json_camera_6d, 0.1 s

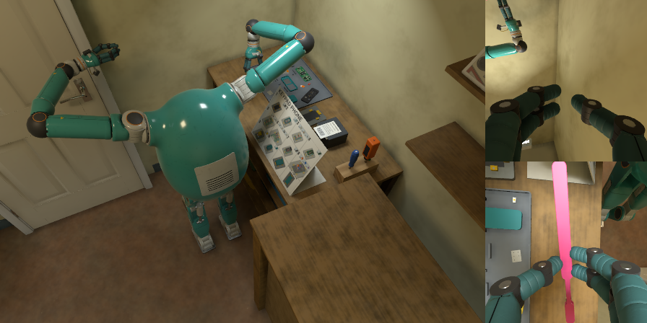R 58 -444 1854, 3 81 59, -87 31 -38, 7, tips 0 -12 145, 12 12 146, -12 12 146. L -561 -499 1594, 74 -55 38, -67 -59 46, 11, tips 0 14 145, 12 -14 147, -12 -14 146. Base. Camera 2275, -3 -58 -82
{"right": {"position": [0.058, -0.444, 1.854], "rotation": [0.487, 0.502, -0.714, -0.873, 0.308, -0.378], "gripper": 0.007, "thumb": [0.000, -0.012, 0.145], "index": [0.012, 0.012, 0.146], "middle": [-0.012, 0.012, 0.146]}, "left": {"position": [-0.561, -0.499, 1.594], "rotation": [0.027, 0.592, 0.805, -0.668, -0.588, 0.455], "gripper": 0.011, "thumb": [0.000, 0.014, 0.145], "index": [0.012, -0.014, 0.147], "middle": [-0.012, -0.014, 0.146]}, "base": [0.000, 0.000, 0.000]}

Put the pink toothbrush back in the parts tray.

{"right": {"position": [0.007, -0.461, 1.824], "rotation": [0.665, 0.459, -0.589, -0.736, 0.269, -0.621], "gripper": 0.000, "thumb": [0.000, 0.011, 0.133], "index": [0.012, -0.011, 0.134], "middle": [-0.012, -0.007, 0.137]}, "left": {"position": [-0.551, -0.503, 1.597], "rotation": [0.027, 0.592, 0.805, -0.649, -0.602, 0.465], "gripper": 0.012, "thumb": [0.000, 0.015, 0.146], "index": [0.012, -0.013, 0.146], "middle": [-0.012, -0.014, 0.147]}, "base": [0.000, 0.000, 0.000]}
